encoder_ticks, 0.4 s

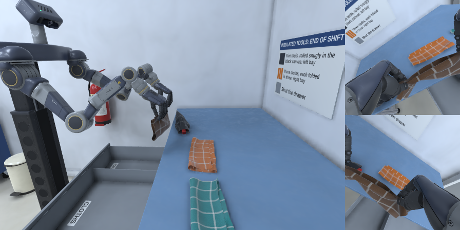R joints -1 52 -13 75 8 -88 18, 645 -96 1018, 0 12 -99, 100 0 0, 0, tips 15 36 126, 21 49 125, 4 51 125, -13 47 121, -27 49 110. L joints 15 60 -44 75 28 -83 34, 645 96 1017, 0 -12 -99, -100 0 0, 0, tips 15 -37 125, 21 -52 126, 4 -52 126, -13 -47 122, -28 -49 110. Torso joints 612. Base. Camera 804 -918 1282, -11 95 -30, 99 11 -4
2032,2641,1900,2900,2135,1048,2252,0,15,36,126,21,49,125,4,51,125,-13,47,121,-27,49,110,2222,2731,1547,2896,2365,1102,2429,0,15,-37,125,21,-52,126,4,-52,126,-13,-47,122,-28,-49,110,612,0,0,2048

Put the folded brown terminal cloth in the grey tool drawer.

2032,2641,1900,2899,2135,1048,2252,0,17,56,119,20,42,122,4,47,124,-13,47,121,-27,49,110,2222,2731,1547,2896,2365,1102,2429,0,16,-54,120,20,-42,123,5,-48,124,-13,-47,122,-28,-49,110,612,-11,-122,2049
